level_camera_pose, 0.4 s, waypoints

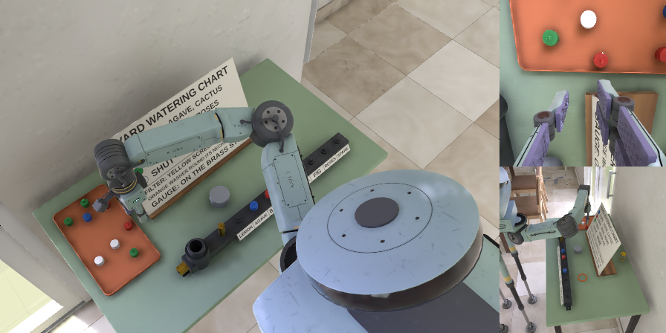R -292 1061 525, 1 100 -1, -67 1 75, 32. Base. Camera 1160, 0 85 53, 100 0 0
R427765381501600499433501575032 B500500500

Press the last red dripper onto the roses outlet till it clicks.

R417773381500600500433500574032
